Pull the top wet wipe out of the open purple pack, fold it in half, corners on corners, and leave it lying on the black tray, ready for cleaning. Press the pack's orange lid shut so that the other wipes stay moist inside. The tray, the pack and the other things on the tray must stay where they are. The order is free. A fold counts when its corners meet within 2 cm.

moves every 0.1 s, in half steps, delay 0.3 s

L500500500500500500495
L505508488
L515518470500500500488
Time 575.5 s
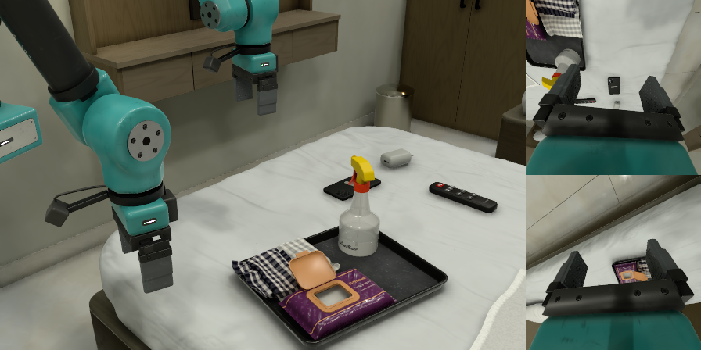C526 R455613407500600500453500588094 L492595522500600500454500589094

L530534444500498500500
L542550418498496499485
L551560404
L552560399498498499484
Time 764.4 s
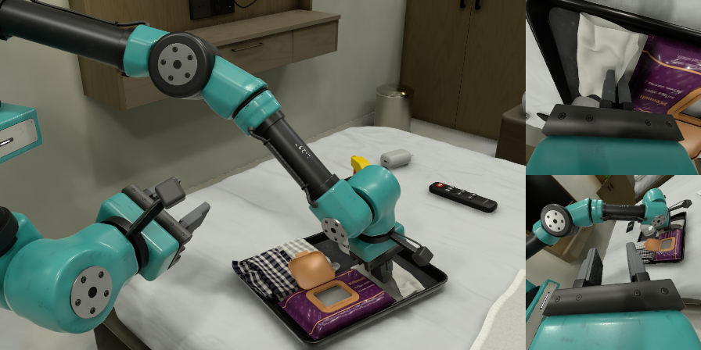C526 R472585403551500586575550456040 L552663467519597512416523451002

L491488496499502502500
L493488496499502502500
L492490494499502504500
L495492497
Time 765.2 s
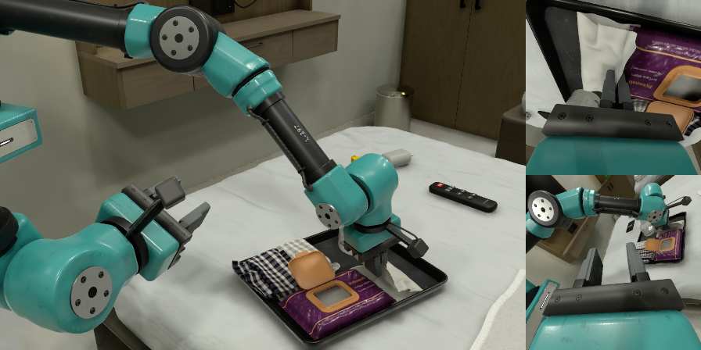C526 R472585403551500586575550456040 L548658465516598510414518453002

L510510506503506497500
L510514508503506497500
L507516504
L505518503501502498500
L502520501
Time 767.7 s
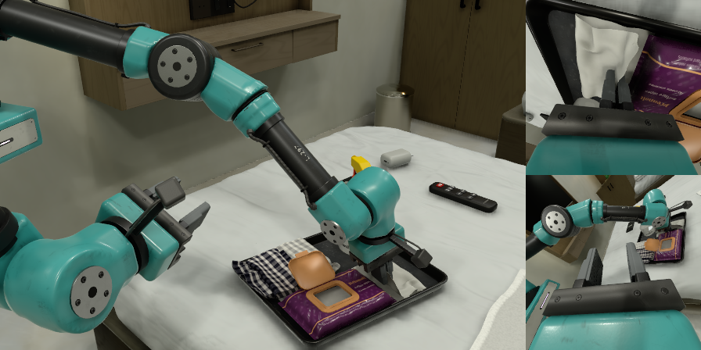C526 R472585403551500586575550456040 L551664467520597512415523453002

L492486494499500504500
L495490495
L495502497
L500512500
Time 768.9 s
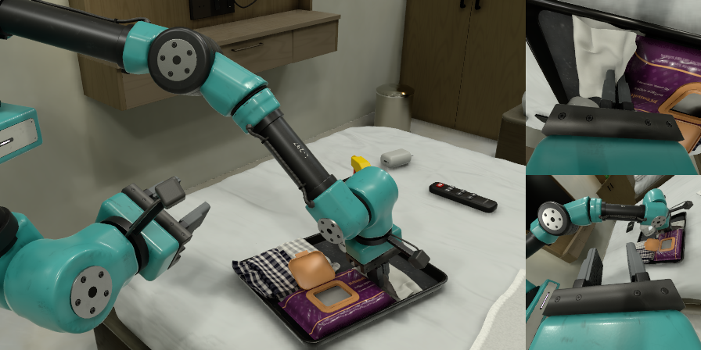C526 R472585403551500586575550456040 L550664465518598511415521452002

L519502512501498496500
L517500510501498496500
L510502508501498498500
hold
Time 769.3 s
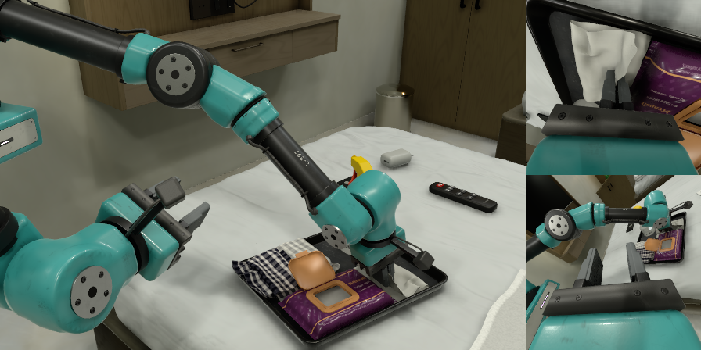C526 R472585403551500586575550456040 L553666468522597513417526451002

hold
hold
L495498497498496500500
L493496496496492501500
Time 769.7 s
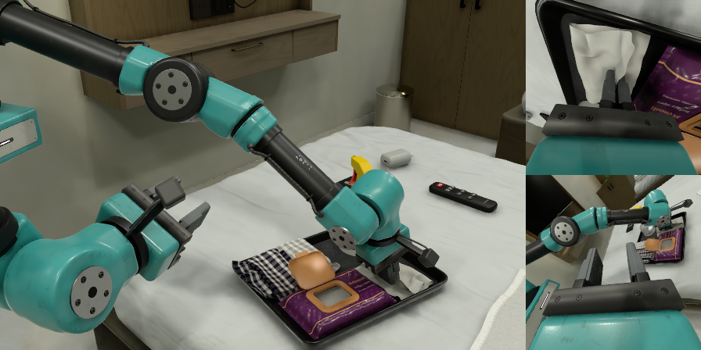C526 R472585403551500586575550456040 L556666469523596514418527450002

L492494494496490501500
L492494494497490503500
L492496494495490503500
L493496496495492503500
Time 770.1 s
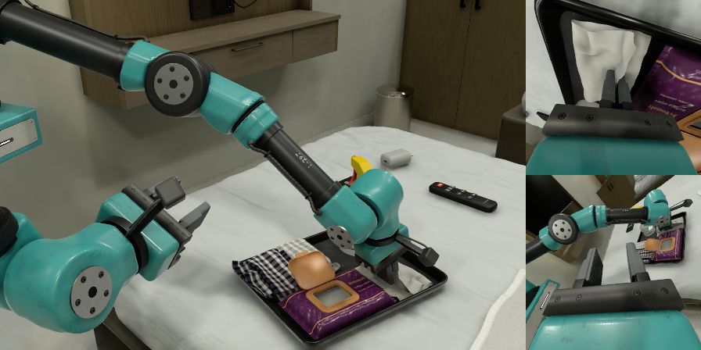C526 R472585403551500586575550456040 L555665469523596514419526447002

hold
L500498498500498500500
hold
hold
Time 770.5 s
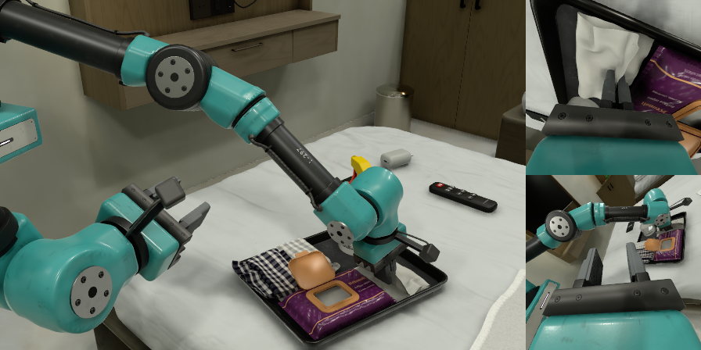C526 R472585403551500586575550456040 L553665468520597512423523441002

hold
L500500500500500500524
hold
hold
hold
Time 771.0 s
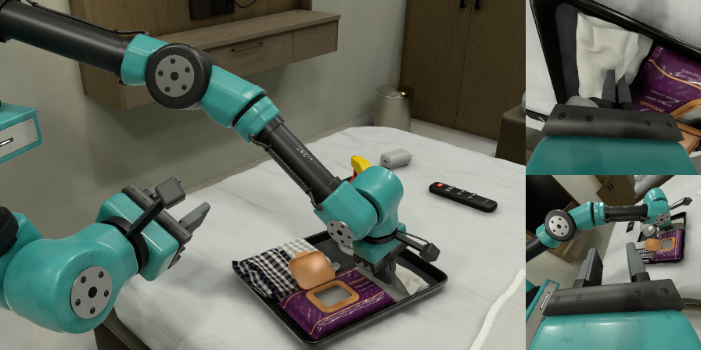C526 R472585403551500586575550456040 L553664467520597512423523440002

hold
hold
L500498500500500500506
L498492499499502502500
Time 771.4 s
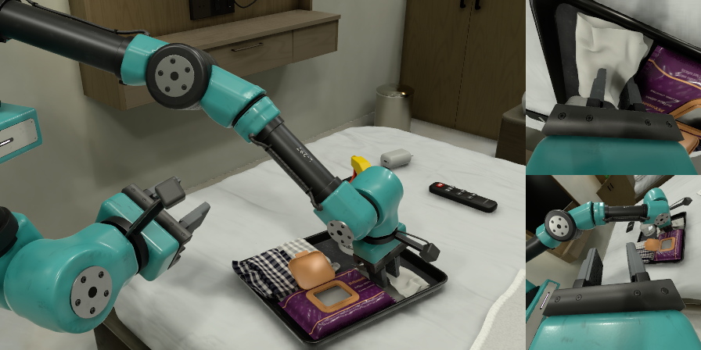C526 R472585403551500586575550456040 L553664467520597512423523440026

L493484497499504504503
L491476496499506504500
L488474495499506504500
L488470495497506505500
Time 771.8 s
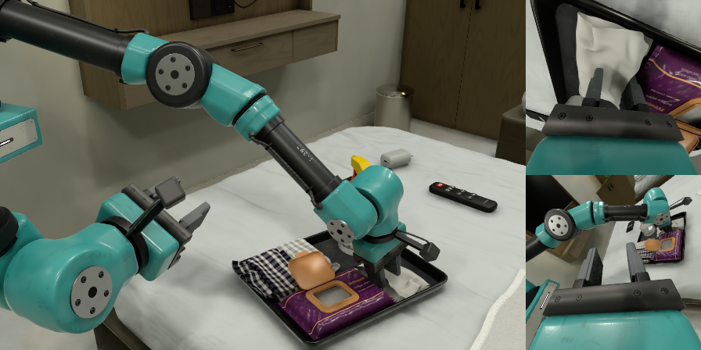C526 R472585403551500586575550456040 L553663467519598511422522441035

L488466495497506507500
L488462495497506507500
L486460495497506507500
L489460496497506507500
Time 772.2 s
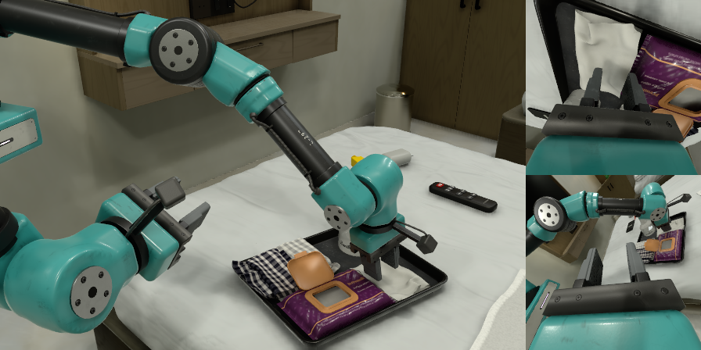C526 R472585403551500586575550456040 L551658466516598509419519444035

L490464494497506507500
L493480497
hold
hold
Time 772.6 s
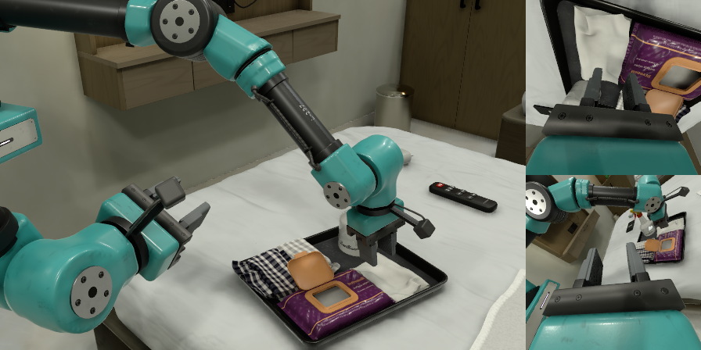C526 R472585403551500586575550456040 L548649465512599507416514447035

hold
L492486502500518502497
L484474504501538504491
L479474505501554504500
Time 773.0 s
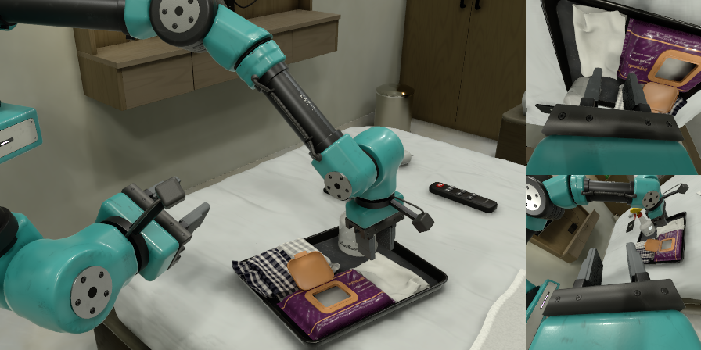C526 R472585403551500586575550456040 L547647465510599506415512449035

L473486506501566506494
L471486509499570506500
L469486509500570508494
L471486509502570508500
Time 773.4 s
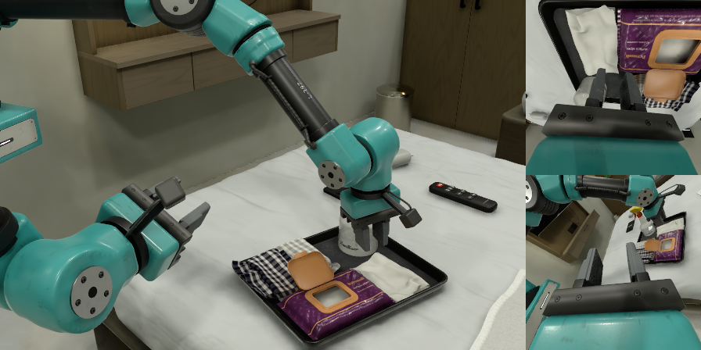C526 R472585403551500586575550456040 L544643465510599504405511472026

L471488509501570506495
L469486509501572506500
L467486510501570506493
L456490513501570506500
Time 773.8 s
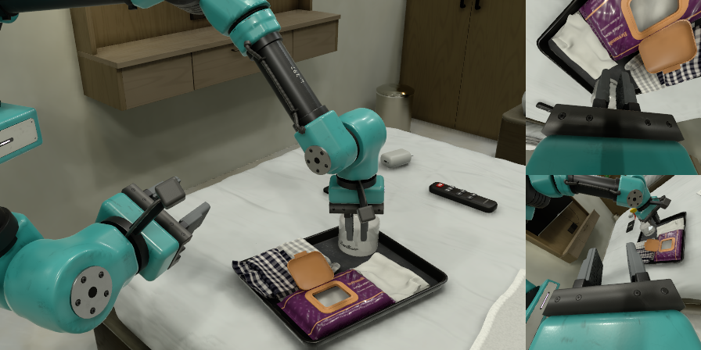C526 R472585403551500586575550456040 L538640467506600501403506525014

L443496518501564506500
L423508522501544506500
L413522525501522504500
L426544519
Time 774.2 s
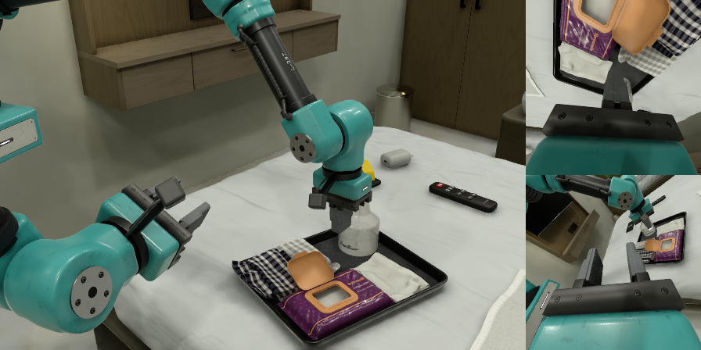C526 R472585403551500586575550456040 L530637470503600499430502572000

L449562512
L476572504
L495566497
L508536490
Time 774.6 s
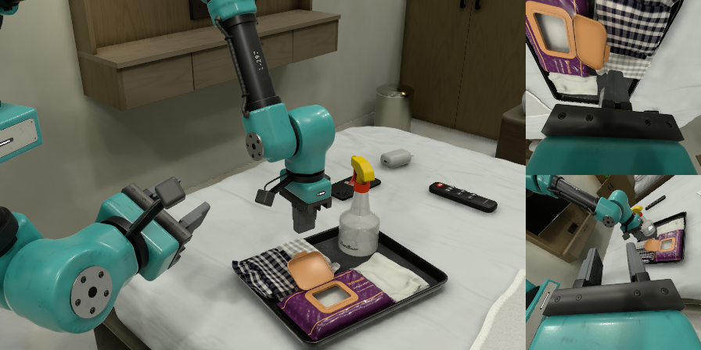C526 R472585403551500586575550456040 L513642475500600500448500585000

L512502483
L512482481
L512474481
L515468478
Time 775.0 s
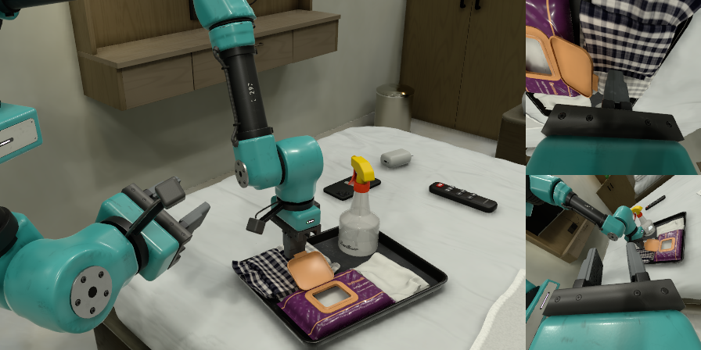C526 R472585403551500586575550456040 L511655474499600500448500585000

L517466469
L525472459
L531480449
L534496443
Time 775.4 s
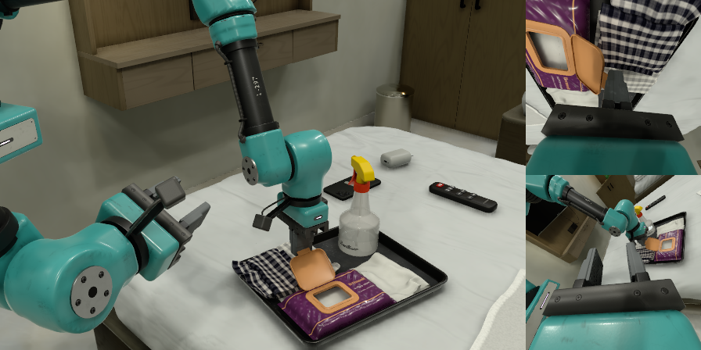C526 R472585403551500586575550456040 L513649470500600500448500585000

L537508440
L536522442
L533530449
L525534459
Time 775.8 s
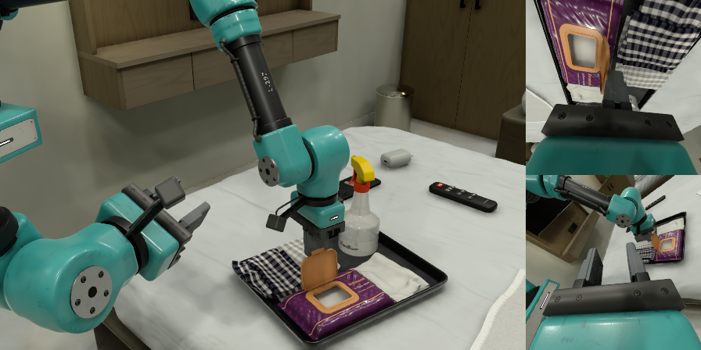C526 R472585403551500586575550456040 L520645459500600500448500585000

L519534467
L513532476
L509528486
L505516495
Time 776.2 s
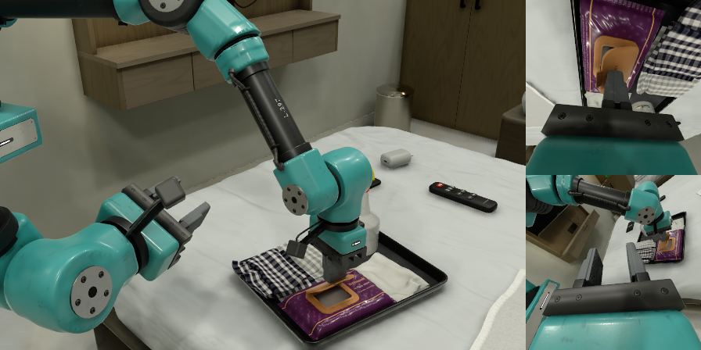C526 R472585403551500586575550456040 L527651448499600500448500585000

hold
hold
hold
L500502500
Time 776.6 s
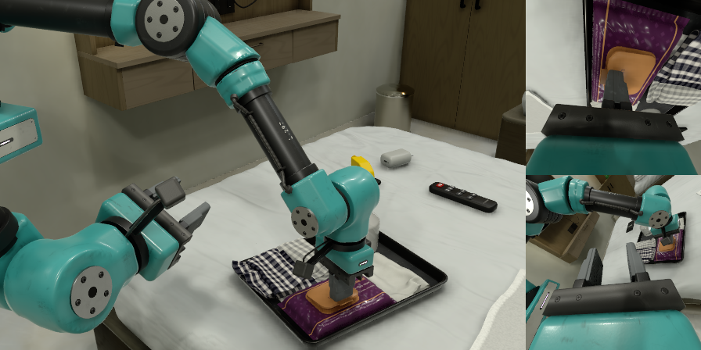C526 R472585403551500586575550456040 L529657444499600500448500585000

L500506498
L500510500
L500510500500500498500
L502508500
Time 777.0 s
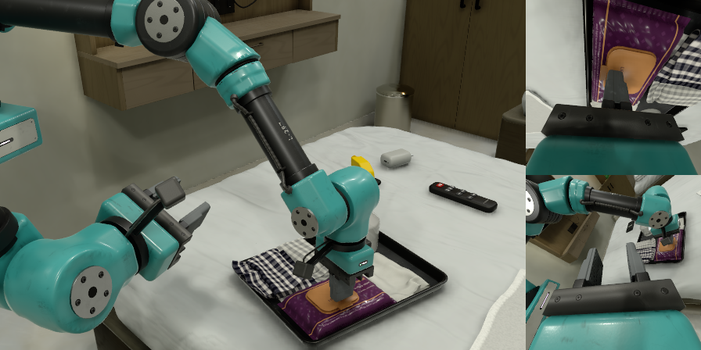C526 R472585403551500586575550456040 L529657444500600500448500585000

L502508500
L500510500
L500500500
hold
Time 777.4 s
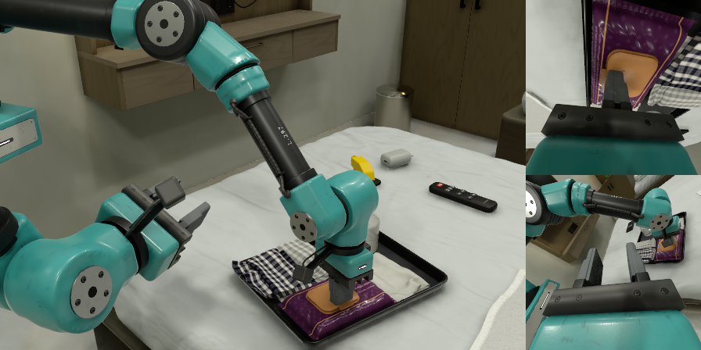C526 R472585403551500586575550456040 L529659444500600500448501585000

hold
hold
hold
hold
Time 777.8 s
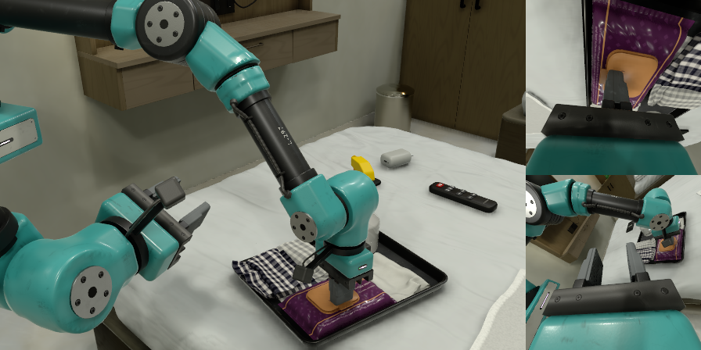C526 R472585403551500586575550456040 L529659444500600500448501585000

L500498500500500500510
L500482500500500500508
L498460500500500500517
L492438502
L482424502500502500528
L468418503
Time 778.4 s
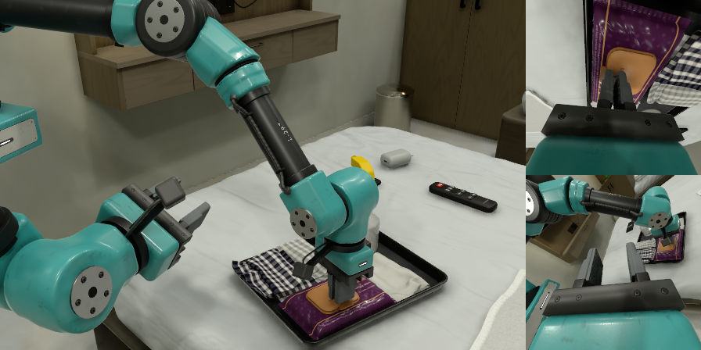C526 R472585403551500586575550456040 L529656444500600500448501585006

L456420506500500500527
L452424505
L452428505500500502517
L460442505
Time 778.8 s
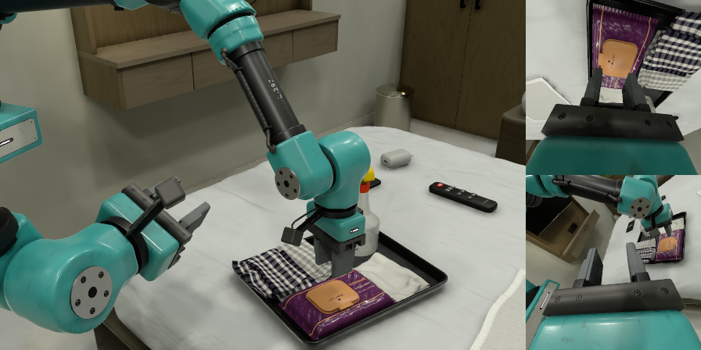C526 R472585403551500586575550456040 L524639445501600500448501586039

L472460504
L486482501
L496494501
hold
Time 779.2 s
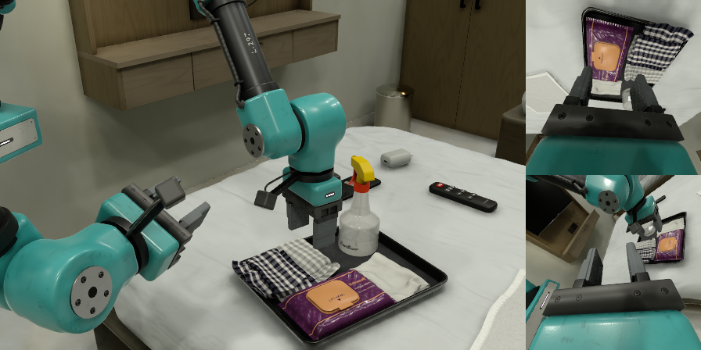C526 R472585403551500586575550456040 L514625446501600500448501586061

hold
hold
hold
hold
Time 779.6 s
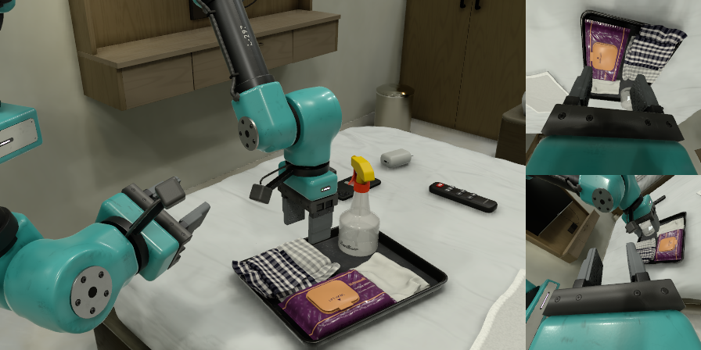C526 R472585403551500586575550456040 L513623446500600500448500586061

hold
hold
hold
hold
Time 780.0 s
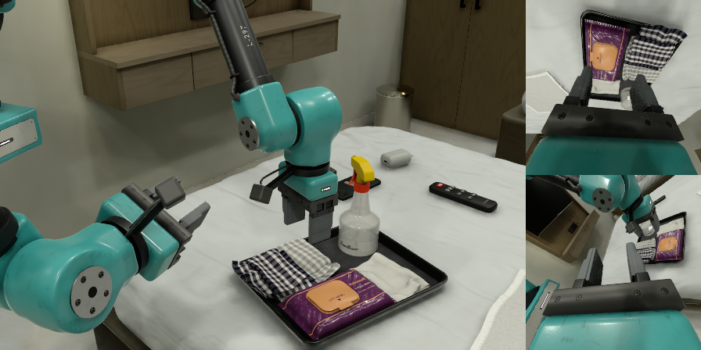C526 R472585403551500586575550456040 L513624446500600500448500586061

done
